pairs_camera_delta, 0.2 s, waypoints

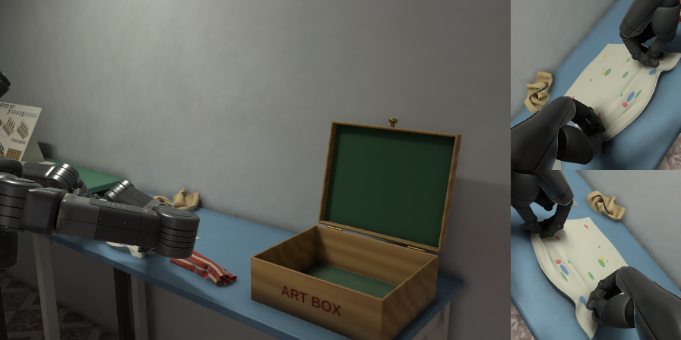R -327 232 1552, 1 97 24, 32 -23 92, 0, tips 15 64 114, 22 49 122, 5 43 118, -10 42 59, -21 41 53. L -464 203 1662, 1 97 25, -87 13 -48, 0, tips 17 -49 120, 25 -58 124, 5 -53 122, -10 -43 56, -22 -41 51. Base. Camera 615, -1 -97 -25

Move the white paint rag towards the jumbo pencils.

R: position x=+1 y=+3 z=+0 rotation rx=-0.2 ry=+0.0 rz=+0.0 thumb thumb_x=+0 thumb_y=-19 thumb_z=+11 index index_x=+1 index_y=+4 index_z=+3 middle middle_x=+1 middle_y=+7 middle_z=+7 ring ring_x=+0 ring_y=-1 ring_z=+7 little little_x=+1 little_y=-1 little_z=+7 | L: position x=-1 y=+4 z=+1 rotation rx=-0.1 ry=-0.1 rz=+0.4 thumb thumb_x=+3 thumb_y=-26 thumb_z=-16 index index_x=-5 index_y=+17 index_z=-7 middle middle_x=+0 middle_y=+11 middle_z=-6 ring ring_x=+0 ring_y=+0 ring_z=+0 little little_x=+1 little_y=+1 little_z=+1 | base forward=+0 left=+0 turn_left=+0.0
